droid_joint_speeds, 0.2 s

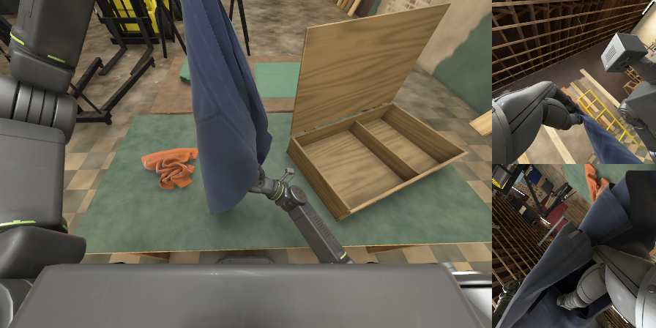R joints -6 17 -26 108 135 -48 71, 381 6 294, 12 42 90, 24 87 -44, 54, tips 13 6 105, 19 72 106, 5 73 105, -9 34 56, -18 33 51. L joints 90 31 -48 82 164 -80 -47, 389 53 662, -46 -65 -61, 35 50 -80, 0, tips 12 -33 105, 18 -43 106, 3 -42 107, -10 -38 102, -23 -39 92. Torso joints 801. Base. Head 0 56. Camera 125 0 679, 56 0 -83, 0 -100 0

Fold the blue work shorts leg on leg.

[0.05, 0.05, -0.01, 0.14, -0.03, 0.13, 0.14, 0.33, 0.000, 0.000, 0.000, 0.000, 0.000, 0.000, 0.000, 0.000, 0.000, 0.000, 0.000, 0.000, 0.000, 0.000, 0.000, 0.00, 0.00, 0.00, 0.00, 0.00, 0.00, 0.00, 1.00, 0.000, 0.000, 0.000, 0.000, 0.000, 0.000, 0.000, 0.000, 0.000, 0.000, 0.000, 0.000, 0.000, 0.000, 0.000, 0.000, 0.000, 0.000, 0.00, 0.00, 0.00]
